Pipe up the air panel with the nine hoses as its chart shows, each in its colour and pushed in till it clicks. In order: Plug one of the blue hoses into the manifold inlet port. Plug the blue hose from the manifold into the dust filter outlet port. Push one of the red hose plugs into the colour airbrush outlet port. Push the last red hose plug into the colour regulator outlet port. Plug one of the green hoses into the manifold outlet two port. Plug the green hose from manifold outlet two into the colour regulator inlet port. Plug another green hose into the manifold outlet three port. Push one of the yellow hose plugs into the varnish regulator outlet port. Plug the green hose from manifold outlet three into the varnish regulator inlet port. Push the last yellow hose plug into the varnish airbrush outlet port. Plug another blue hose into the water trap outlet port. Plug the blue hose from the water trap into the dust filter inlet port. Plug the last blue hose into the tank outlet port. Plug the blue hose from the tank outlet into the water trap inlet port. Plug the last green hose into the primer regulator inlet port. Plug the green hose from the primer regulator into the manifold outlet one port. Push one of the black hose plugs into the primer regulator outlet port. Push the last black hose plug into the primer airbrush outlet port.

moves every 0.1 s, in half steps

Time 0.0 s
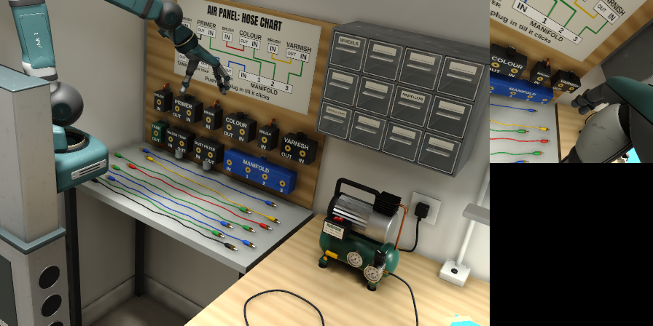C526 R480621607500600501593500537096t515488623i521606624m504606625e377543561

hold
R500494500
R500482500e500482500
R500464500e500464500
R500452500e500456500
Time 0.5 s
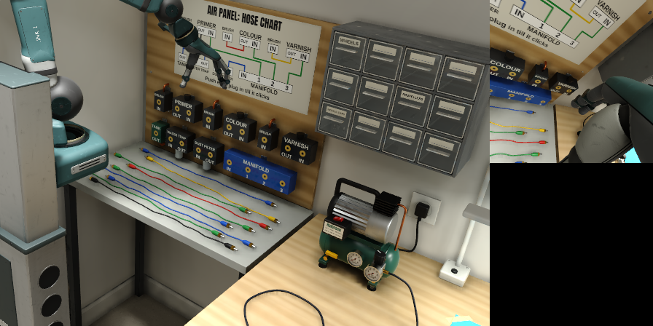C526 R480616608500600501593500537096t515488623i521606624m504606625e376540561

R500448500e498458500
R500452500e498458500
R500460500e500458500
R500468500e502458500
R500480500e504466501
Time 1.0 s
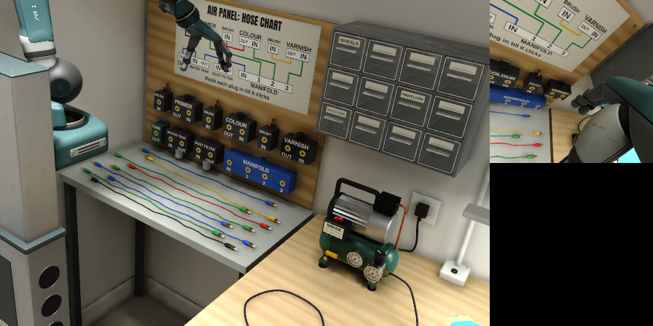C526 R480604608500600501593500537096t515488623i521606624m504606625e376528561

hold
hold
hold
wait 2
Rm500499500
Ri498500500m500485500
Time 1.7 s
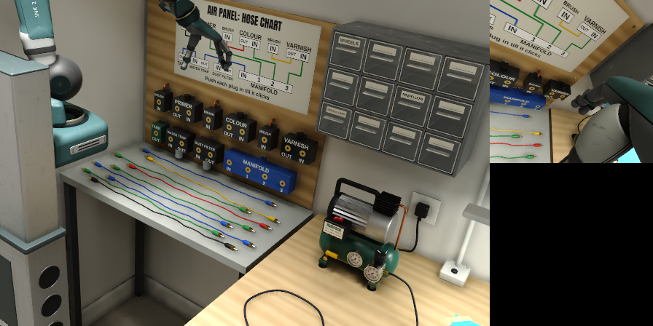C526 R480604608500600501593500537096t515488623i521606624m504605625e376526561

Ri496500500m500453485
Ri495500500m501445465
Rm502459453
Ri498500500m502482464
Rm501495483
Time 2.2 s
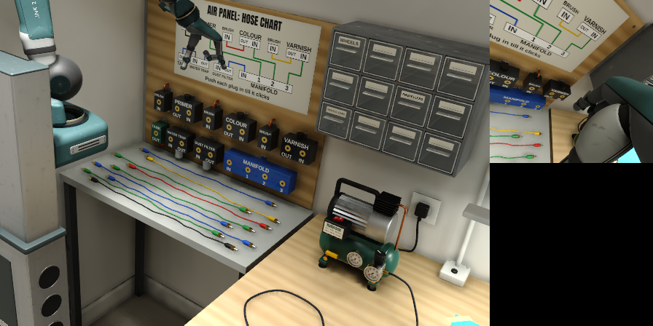C526 R480604608500600501593500537072t515488623i516604624m506544577e376526561

Rm501499494
hold
R513484499499498498500t500504501i500496501
R532454496493494494500
R554436497488486491500t500505501i500495501
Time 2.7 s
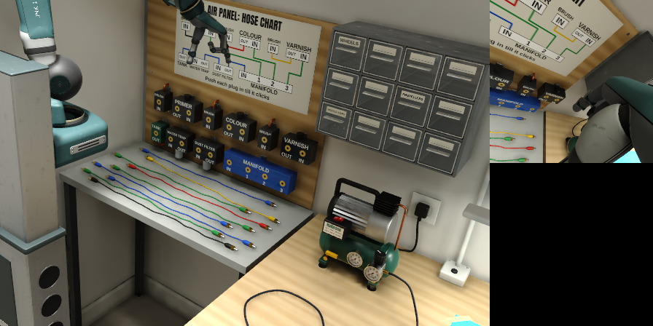C526 R485597607503600498592499540067t515491624i516601625m507544574e378526561

R576438501485482486500t500506501i500494501
R589472508484478483500t500502500i500499500
R589528515482476483500
R582570519483478485500
R569592520487480486500
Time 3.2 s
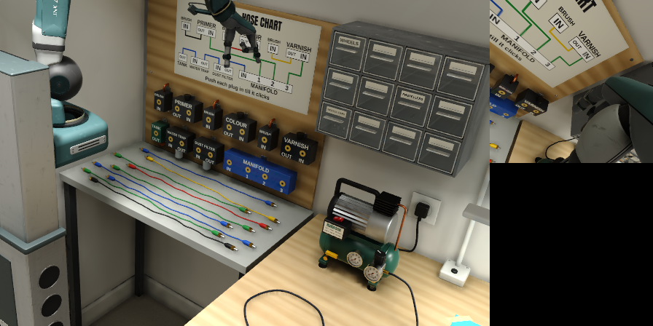C526 R508601610518597484581495559063t515494624i516599625m507544574e396525569

R557602519487482486500
R547608518489482487500
R541610519489484487500
R537612518490484489500
R531614516490486489500
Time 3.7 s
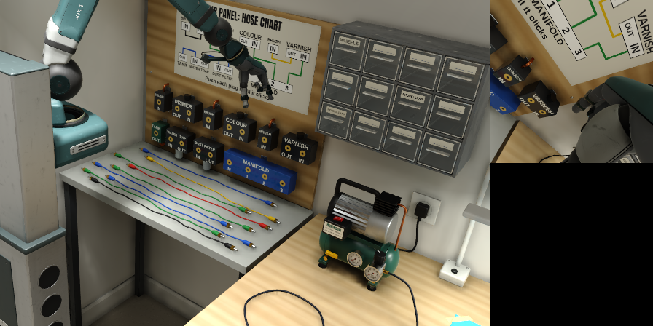C526 R520627614529593478571494570063t515494624i516600625m507544574e418529577

R527616515490486489500
R523618514490486491500
R519618515492488492500
R517618515492488490500
R514618512490486489500
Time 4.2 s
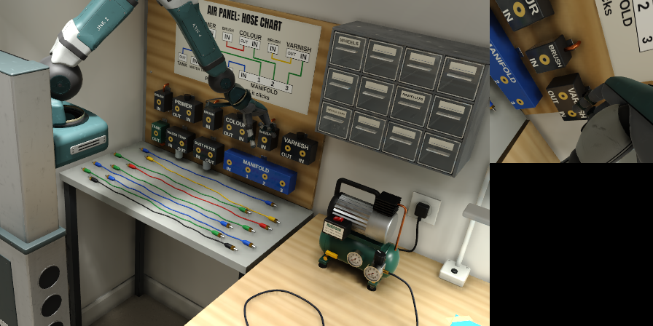C526 R528659617539588474561496579063t515494624i516600625m507544574e441542586

R510618511490488491500
R508620510492488492500
R506620510492488492500
R502620507492488492500
R497610503488488499500
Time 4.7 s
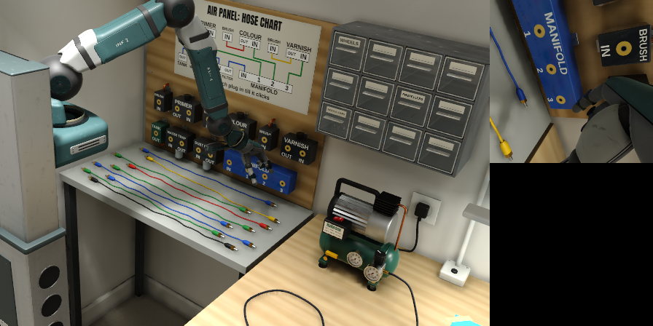C526 R531691620549582471552499586063t515494624i516600625m507544574e460565595

R490590499485490511500
R493568504485492517500
R503552519490492516500
R513544530493494511500
R516540533499496506500
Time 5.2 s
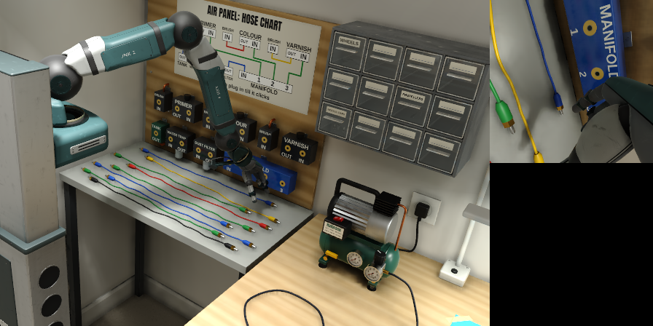C526 R532711623542584465543515589063t515494624i516600625m507544574e466579599

R512528524500498502500
R505512512
hold
hold
hold
R506510510500498500500
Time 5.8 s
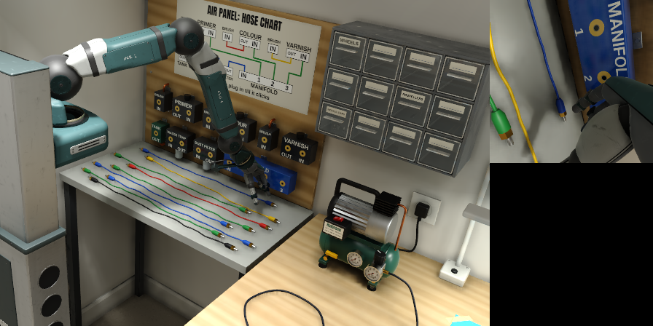C526 R533713626542584466543515589063t515494624i516600625m507544574e466584601

R512520519
R513524522500498498500
R512524519500496498500
R507524514
R502524507
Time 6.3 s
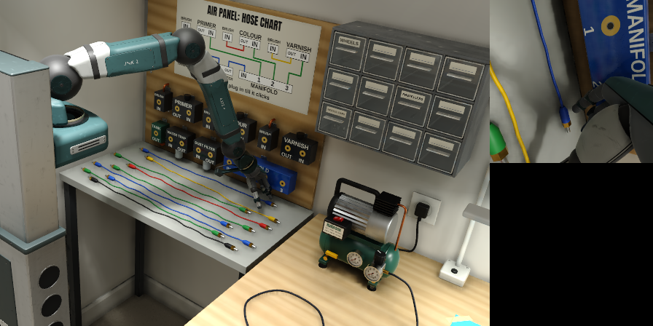C526 R536720630543584467541515590063t515494624i516600625m507544574e468591603

R494516492500502500500
R487504480
R483500477500502500500
R485496478500502500500t500507500i500493500
R493486488t500511497i499486494
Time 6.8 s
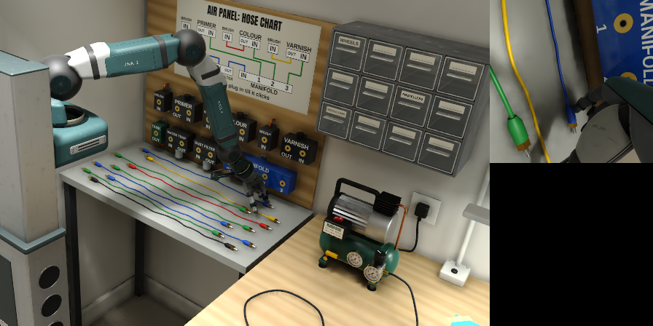C526 R533721626542584466542515589060t515496624i516598625m507544574e468591602

R501476496503502497500t500513493i500487492
R502476499504502491500t500513486i501486483
R504482499508502485500t500511485i501489487
R508490502508502484500t501511489i501490492
R509498504508500484500t501512495i501491498
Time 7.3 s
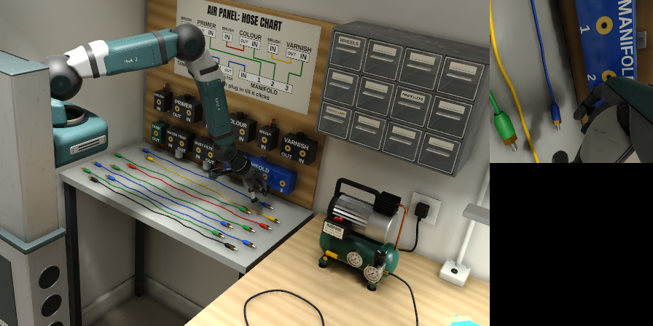C526 R534716626549582469544507589030t516515610i516576608m507544574e468588601

R508504508507500487500i500495500
R508510510504500493500t501508499i501495500
R508510510t500501499i500498499
R506510510t500503498i501492497m500500498
R502506507t500500501i500498500m499500500
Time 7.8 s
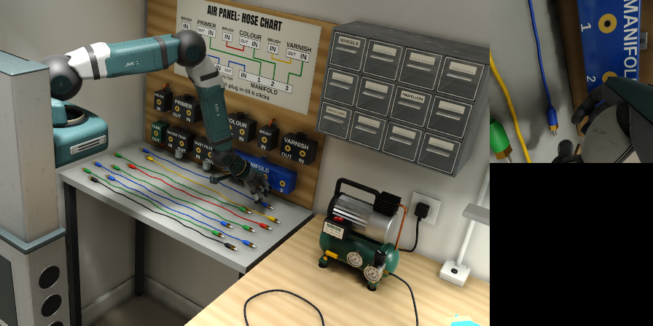C526 R536718628555579473545500590015t517526606i517568607m507544574e468592602

Rt501502501i500499501
R500500500500500500500t501506499i501495499m500499500
Rt500500499i500500501m500500501
Rt500499500
Rt500498501i499503501
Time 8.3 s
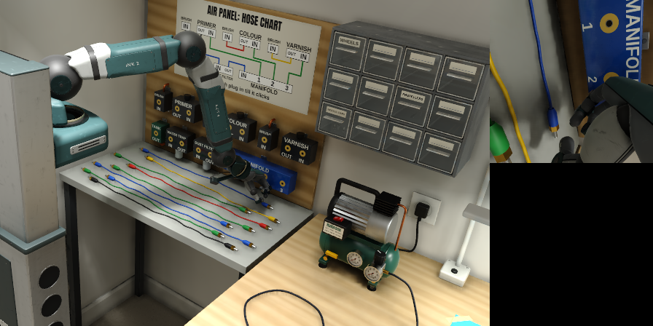C526 R537719629555579473544500590010t517529606i518564608m506544574e468593602

R500502502499498498500
R506510510496494493500
R510520517495488486500
R511528521494486484500
R512530519494488484500
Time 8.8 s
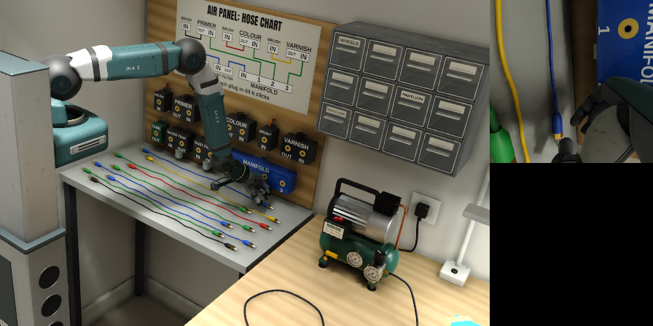C526 R538722631562574474539500592011t518528607i518564607m506544574e469599604

R511526513495492488500i500502500
R503524505
R500514500500500498500
hold
hold
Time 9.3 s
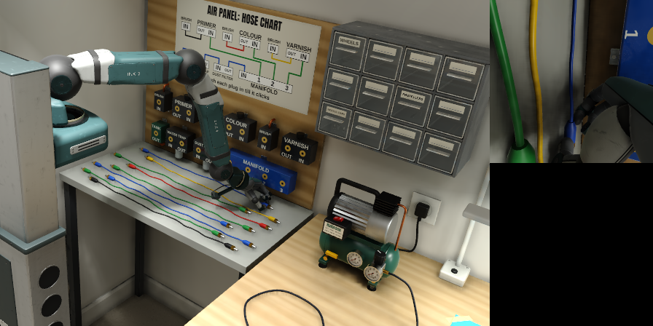C526 R540727633568569475534500594011t517529606i518566607m506544574e469605605

Rt500505500i500495500
hold
Ri500495500
Ri500495500
hold
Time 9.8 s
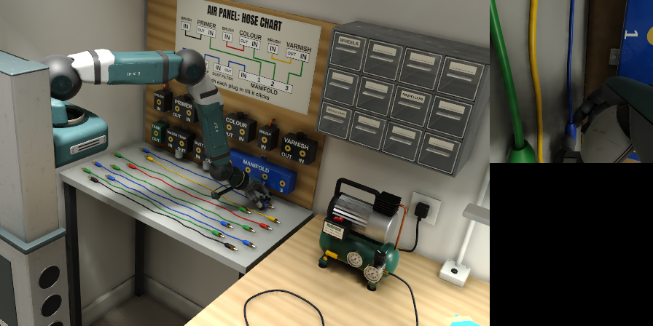C526 R540727634568569475535500594004t517533606i518561608m506544574e469605605

Rt500498499i500499499
Rt501501498i501498498m500500498
Rt501504497i501495497m500500497
Rt501505498m500500497
Rt500504499i500496499m500500497
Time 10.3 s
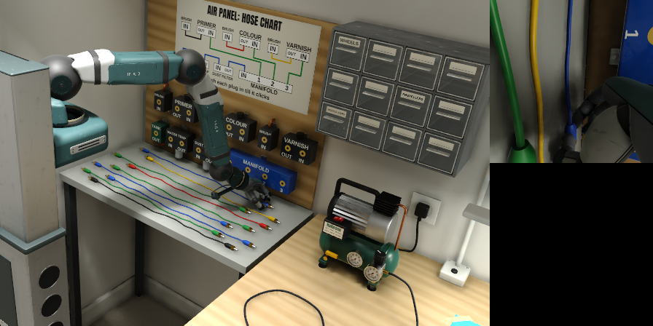C526 R540727633568569475535500594003t518533605i519558607m506544571e469606605

Rt500502500i500498500m500500497
Rm500500497
Rm500500497
R498496500m500500497
R490472489498500500500
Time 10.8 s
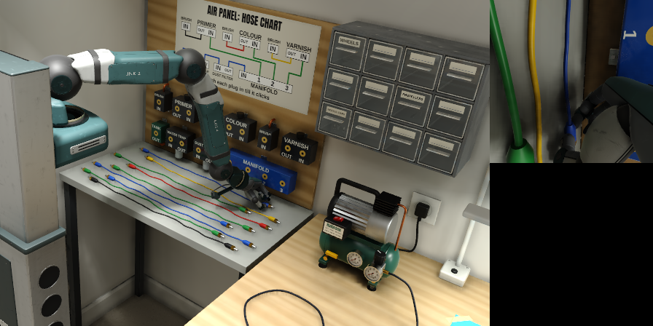C526 R540727633568569475535500594003t518534606i518559607m506544567e469605605

R479446476496500499500t500503499i500496499
R465432468488494499500m500501499
R451426467480488499500t501504498i501495498m500501498
R439424466471482499500t501505498
R432424466468476498500t501506497i501494497m500500498
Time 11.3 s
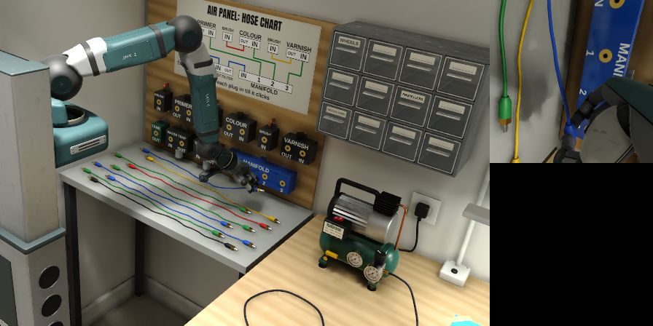C526 R527706625572563472524516596003t518533606i518558608m506545564e465583603

R431430472463470499500
R434442483461466498500t500507496i501493497
R444472508463462499500
R457500532464458497500
R464514544466456497500t501506497i501494497
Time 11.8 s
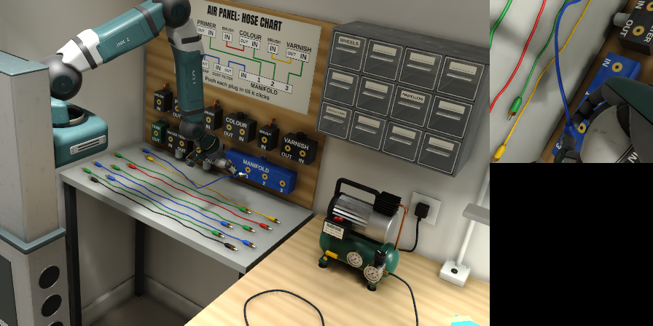C526 R512697627583552479492548587003t517533606i518558608m506545563e456567604

R463518548468456498500t501505497i501495497
R462520550468454496500t501506497i501494497
R462520550470454496500
R462520550470454496500t500507496
R462518550472454497500i501493497
